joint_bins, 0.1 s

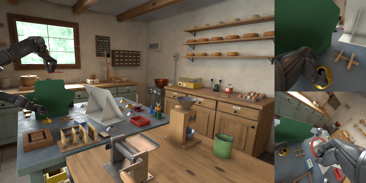R joints 142 43 -119 62 118 -78 0, 579 -321 401, 0 0 -100, 97 26 0, 3, tips 13 32 105, 20 48 105, 5 47 105, -9 36 47, -18 36 43. L joints 86 -7 -98 69 38 -74 138, 619 -157 58, 36 -46 -81, -79 -62 0, 25, tips 13 -13 91, 13 -65 91, 5 -36 62, -8 -34 56, -18 -33 50. Torso joints 602. Base. Camera -57 -1332 491, 86 47 -20, 49 -87 2

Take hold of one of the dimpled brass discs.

128 128 128 129 128 128 128 0 128 128 128 128 128 128 128 128 128 128 128 128 128 128 128 122 128 131 126 121 128 126 79 128 128 128 128 128 128 128 128 128 128 128 128 128 128 128 128 128 128 128
